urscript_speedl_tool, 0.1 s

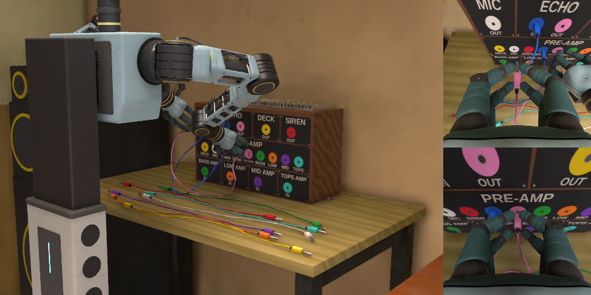R 63 356 1925, 57 51 64, 75 0 -66, 6, tips 18 -11 131, 19 11 131, -19 16 132, -19 -16 131. L -109 270 1951, 51 65 56, 75 -2 -66, 5, tips 19 11 131, 19 -11 131, -19 -12 131, -19 12 131. Base. Camera 511, 0 18 98, 100 0 0

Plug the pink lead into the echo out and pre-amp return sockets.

speedl(in_tool([0.012, -0.002, 0.008, 0.00, 0.00, 0.00]), a=5) # right
rq_move(255) # right
set_thumb([0.000, 0.011, -0.001]) # right
set_index([0.000, 0.000, 0.000]) # right
set_middle([0.000, 0.000, 0.000]) # right
set_ring([0.000, 0.000, 0.000]) # right
speedl(in_tool([0.000, 0.000, 0.000, 0.00, 0.00, 0.00]), a=5) # left
rq_move(242) # left
set_thumb([0.000, 0.000, 0.000]) # left
set_index([0.000, 0.000, 0.000]) # left
set_middle([0.000, 0.010, 0.000]) # left
set_ring([0.000, 0.000, 0.000]) # left
set_base([0.000, 0.000, 0.00])
